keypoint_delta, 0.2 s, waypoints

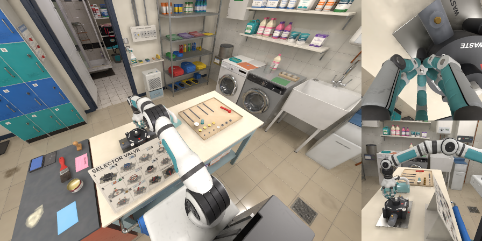R -321 761 710, 1 100 -1, -79 0 -61, 18, tips 0 -16 147, 16 -5 146, 9 14 146, -10 14 147, -15 -6 147. Base. Head -33 44. Camera 856, 0 70 71, 100 0 0

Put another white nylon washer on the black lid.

R500500500488500491512500509t500506497i493503496m496494496r505494496l508502496 B500500500
